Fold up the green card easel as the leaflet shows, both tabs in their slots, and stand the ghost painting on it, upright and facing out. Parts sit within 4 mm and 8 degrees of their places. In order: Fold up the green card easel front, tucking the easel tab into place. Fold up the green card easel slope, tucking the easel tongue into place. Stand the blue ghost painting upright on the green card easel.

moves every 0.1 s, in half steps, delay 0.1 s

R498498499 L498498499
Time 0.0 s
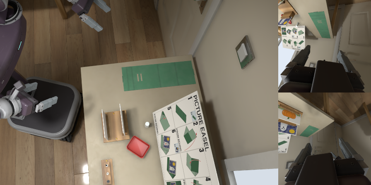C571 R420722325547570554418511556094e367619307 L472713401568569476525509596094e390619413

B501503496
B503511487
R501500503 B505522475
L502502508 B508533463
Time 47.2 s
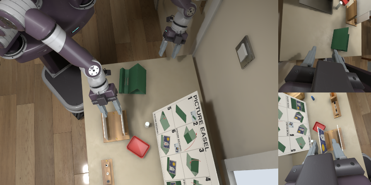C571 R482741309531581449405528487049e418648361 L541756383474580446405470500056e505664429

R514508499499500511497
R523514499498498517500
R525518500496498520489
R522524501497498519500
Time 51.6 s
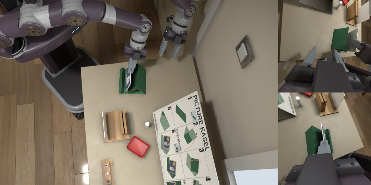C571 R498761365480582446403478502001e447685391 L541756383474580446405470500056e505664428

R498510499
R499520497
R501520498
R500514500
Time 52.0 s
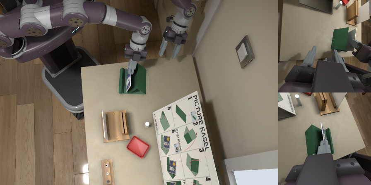C571 R498764365480582446403478502001e448687390 L541756383474580446405470500056e505664428

R498508499
R497504501
R497502501
hold
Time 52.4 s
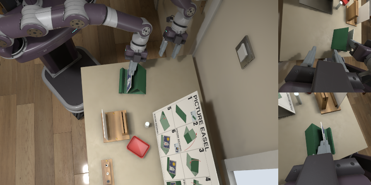C571 R499766365480582446403478502001e448689390 L541756383474580446405470500056e505664428

hold
R496498500500500500519
hold
hold
R498498499
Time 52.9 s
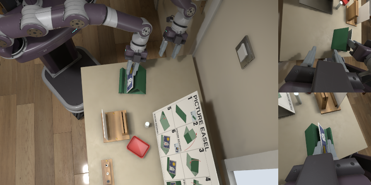C571 R499766365480582446403478502020e448689390 L541756383474580446405470500056e505664428

R500492500
R504480500
R507464499
R509452500
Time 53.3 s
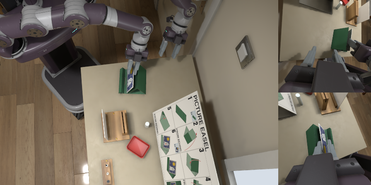C571 R500763365480582446403478502020e448689390 L541756383474580446405470500056e505664428

R503448511500500500510
R493454526
R485464537500500500521
R479470543
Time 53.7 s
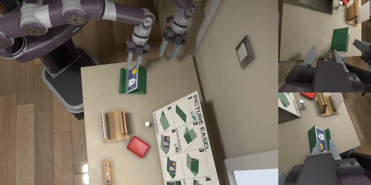C571 R500753369480582446403478502042e447685392 L541756383474580446405470500056e505664428

R478476541500502500507
R480482533
R487488520
R494494508
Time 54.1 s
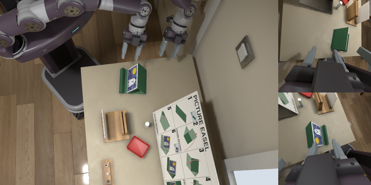C571 R497748377480582446402478503050e444679396 L541756383474580446405470500056e505664428

hold
hold
hold
hold
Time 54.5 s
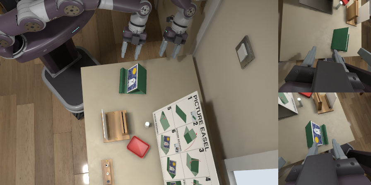C571 R497748377480582446403478503050e444679397 L541756383474580446405470500056e505664428

hold
hold
hold
hold
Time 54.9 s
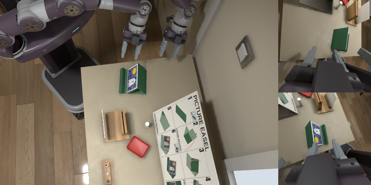C571 R497748377480582446403478503050e444679397 L541756383474580446405470500056e505664428

done
